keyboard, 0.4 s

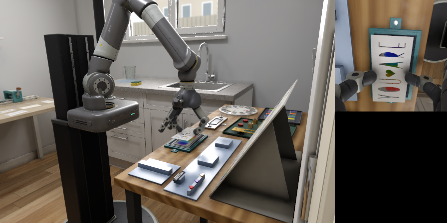R 74 328 901, 0 100 -1, -85 1 52, 51, tips 0 -39 164, 30 108 170, 0 36 166, -30 100 174. Camera 379, -1 26 97, 100 2 0

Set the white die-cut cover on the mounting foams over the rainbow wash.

> a2 f12 w6 x15
